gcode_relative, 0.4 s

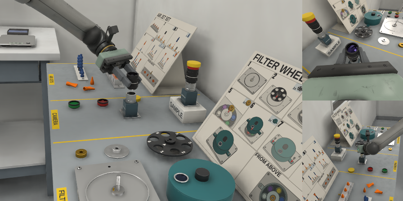R 693 164 977, 46 -75 -48, -86 -51 -2, 37. Camera 431 -694 1292, 33 86 -39, 94 -32 9

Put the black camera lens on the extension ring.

G91 G1 X0.3 Y-0.7 Z-1.3 A-0.7 B0.9 C0.7 S26.9
